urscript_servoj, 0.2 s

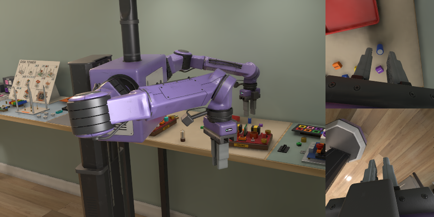R joints 130 77 58 128 -43 -110 48, 391 -291 184, 0 0 -100, 59 -81 0, 16. L joints 105 89 63 85 -61 -93 -21, 430 588 57, 0 0 -100, 71 70 0, 31. Torso joints 723. Base. Camera 504 -1187 600, -27 92 -28, 96 27 -5
servoj([2.2738, 1.3465, 1.0059, 2.2397, -0.7592, -1.9211, 0.8414]) # right
rq_move(212) # right
servoj([1.8341, 1.5489, 1.0988, 1.4831, -1.0593, -1.6294, -0.3747]) # left
rq_move(170) # left
set_torso([0.723])
set_base([0.000, 0.000, 0.0000])

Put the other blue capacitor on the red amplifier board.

servoj([1.7860, 1.5149, 1.0519, 1.4477, -1.0806, -1.5099, -0.4309]) # left
